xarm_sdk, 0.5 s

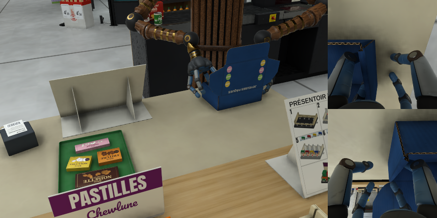R 725 21 85, 53 36 -76, 7 88 46, 79, tips 0 -49 178, 58 5 181, 0 49 179, -49 0 179. L 536 262 20, 3 -3 -100, -98 21 -3, 74, tips 0 45 179, 48 -5 179, 4 -49 180, -44 0 179. Base. Camera 2055 139 735, -85 -22 -49, -23 97 -5
right.set_servo_cartesian([724.6, 21.0, 85.5, 148.7, 26.5, 160.4])
right.set_gripper_position(344)
right.move_thumb(0.0, -49.4, 178.4)
right.move_index(58.3, 5.3, 180.5)
right.move_middle(0.3, 49.3, 178.9)
right.move_ring(-49.5, 0.0, 178.9)
left.set_servo_cartesian([536.2, 262.3, 20.5, -178.1, -1.6, -102.0])
left.set_gripper_position(323)
left.move_thumb(0.0, 44.9, 179.0)
left.move_index(48.4, -5.1, 179.4)
left.move_middle(3.7, -48.9, 179.6)
left.move_ring(-44.2, -0.4, 179.2)
base.move(0.0, 0.0, 0.0)

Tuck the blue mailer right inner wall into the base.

right.set_servo_cartesian([731.9, 17.0, 85.0, 149.2, 26.9, 164.7])
right.set_gripper_position(343)
right.move_thumb(0.0, -49.5, 178.4)
right.move_index(34.9, -6.5, 174.1)
right.move_middle(0.3, 49.4, 178.8)
right.move_ring(-49.6, 0.0, 178.8)
left.set_servo_cartesian([531.8, 269.3, 9.6, -179.8, 0.2, -101.9])
left.set_gripper_position(255)
left.move_thumb(0.0, 44.4, 179.0)
left.move_index(39.5, 6.9, 178.6)
left.move_middle(-4.9, -40.2, 178.7)
left.move_ring(-44.3, -0.3, 179.3)
base.move(-0.1, 0.1, 0.0)
